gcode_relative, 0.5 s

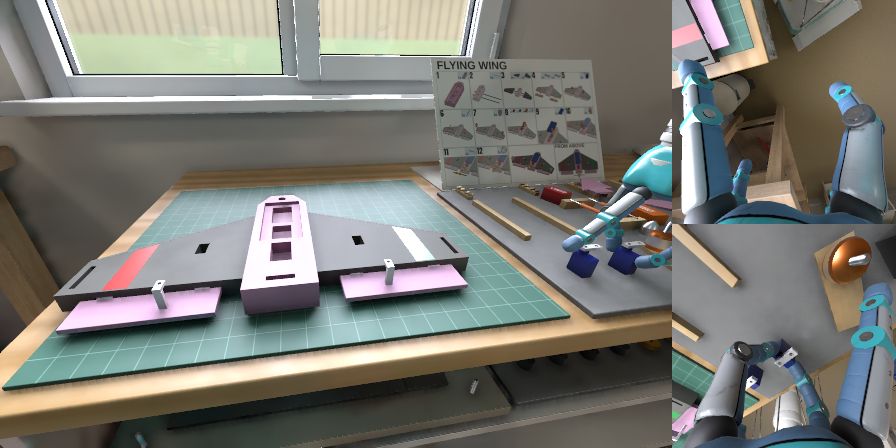R 262 -503 37, 3 8 -100, -95 31 0, 20, tips 0 -17 123, 94 0 111, 0 17 123, -93 0 112. L 401 255 196, 1 1 -100, -97 -23 -1, 122, tips 0 68 123, 93 0 111, 0 -68 123, -96 0 109. Base. Head -26 28. Camera 159 -41 231, 79 -40 -46, -45 -90 0

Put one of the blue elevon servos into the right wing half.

T1 G91 G1 X4.1 Y5.5 Z31.2 A0.0 B0.0 C0.0 S4.7
T1 M100 (index) -0.9 0.0 0.4
T1 M100 (ring) 1.0 0.0 0.8
T2 G91 G1 X0.0 Y0.0 Z0.0 A0.0 B0.0 C0.0 S121.5
